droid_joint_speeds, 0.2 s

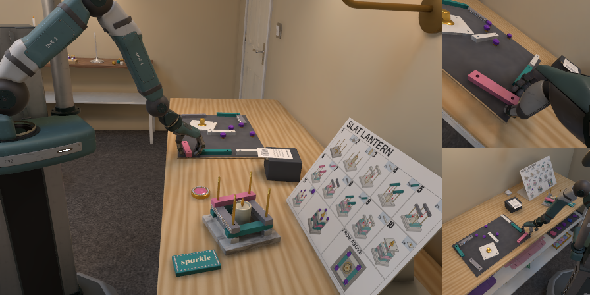R joints -84 39 118 -17 21, 93 544 25, -21 10 -97, 39 92 1, 35, tips 15 22 125, 21 72 125, 4 72 125. Torso joints 615. Base. Camera 1080 -105 545, -71 58 -39, 61 79 5

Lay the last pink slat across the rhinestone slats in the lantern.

[0.00, 0.00, 0.00, 0.00, 0.00, 0.75, 0.001, 0.029, 0.000, 0.001, -0.022, -0.003, 0.000, -0.026, 0.000, 0.000, 0.000, 0.000, 0.00]
